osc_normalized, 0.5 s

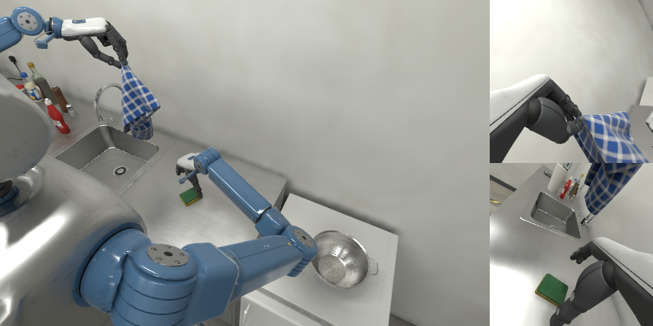R 607 114 188, 2 6 -100, 41 91 6, 136, tips 21 -15 175, 34 146 178, 9 148 178, -14 57 94, -30 56 85. L 667 389 673, 38 -33 -87, -67 55 -50, 1, tips 24 -46 177, 35 -69 178, 11 -67 177, -15 -61 80, -31 -60 72. Camera -10 -437 1149, 63 29 -72, 45 -89 3

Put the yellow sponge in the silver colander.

[-0.007, 0.034, -0.315, 0.001, -0.006, -0.033, -0.54, 0.002, 0.109, 0.001, -0.002, -0.083, 0.000, -0.001, -0.112, 0.000, 0.000, 0.000, 0.000, 0.000, 0.000, 0.000, 0.000, 0.000, 0.000, 0.000, 0.000, 0.000, 1.00, 0.000, 0.000, 0.000, 0.000, 0.000, 0.000, 0.000, 0.000, 0.000, 0.000, 0.000, 0.000, 0.000, 0.000, 0.000]
